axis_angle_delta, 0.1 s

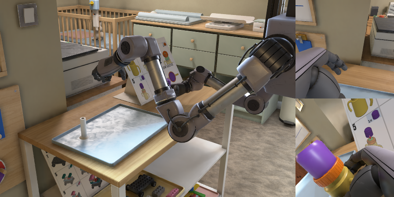R 552 -6 57, -22 93 -28, 97 23 1, 51, tips 15 15 124, 24 81 126, 5 81 125, -14 80 122, -34 75 110. L 600 317 242, 29 -50 -82, -86 -50 0, 81, tips 15 1 124, 25 -94 126, 5 -95 126, -11 -40 66, -27 -37 60. Base. Camera -207 1194 631, 54 -75 -38, -81 -59 1

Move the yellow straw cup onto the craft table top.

right position: 0.0 0.0 0.0; rotation: -0.87 0.48 0.10 0.1; gripper: 4.3; thumb: 0.0 -0.1 0.0; index: 0.0 0.1 0.0; middle: 0.0 0.0 0.1; ring: 0.0 0.1 0.0; little: 0.0 0.0 0.0
left position: 0.0 0.0 0.0; thumb: 0.0 0.0 0.0; index: 0.0 0.0 0.0; middle: 0.0 0.0 0.0; ring: 0.0 0.0 0.0; little: 0.0 0.0 0.0
base: 0.0 0.0 0.0
